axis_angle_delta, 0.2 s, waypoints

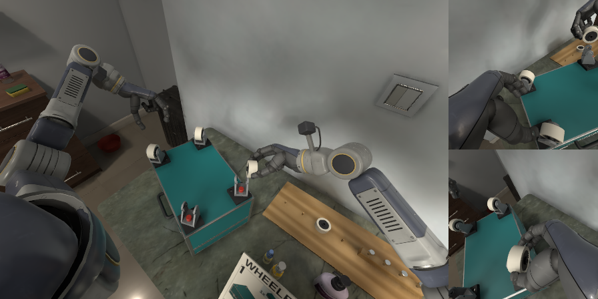R 460 74 295, -41 70 -58, 91 32 -26, 43, tips 14 17 124, 23 74 125, 6 75 125, -10 43 56, -22 42 51. L 497 425 331, -26 -33 -90, -79 62 0, 62, tips 15 -8 124, 24 -85 125, 7 -85 126, -10 -40 66, -21 -39 60. Base. Camera 108 30 746, 63 24 -74, 36 -93 0

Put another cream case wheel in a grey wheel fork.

right position: -1.0 1.6 -0.3; rotation: 0.95 0.28 -0.12 4.5; gripper: 2.8; thumb: 0.3 3.2 -0.9; index: -0.2 -1.7 -0.4; middle: 0.0 -1.6 -0.5; ring: 0.0 0.0 0.0; little: 0.1 0.0 0.0
left position: 0.0 0.0 0.0; gripper: 6.2; thumb: 0.0 0.1 0.0; index: 0.0 0.0 0.0; middle: 0.0 0.0 0.0; ring: 0.0 0.0 0.0; little: 0.0 0.0 0.0
base: 0.0 0.0 0.0
